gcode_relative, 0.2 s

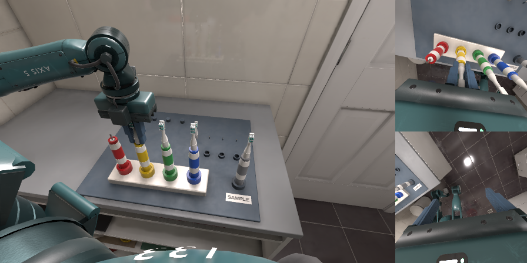R 394 -272 341, 0 0 -100, 0 -100 0, 110. L 312 323 174, 1 0 -100, 34 -94 0, 14. Base. Head 29 42. Camera 102 39 485, 65 36 -67, 48 -88 0

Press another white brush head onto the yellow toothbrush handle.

T2 G91 G1 X0.0 Y0.0 Z3.0 A0.0 B0.0 C0.0 S0.4
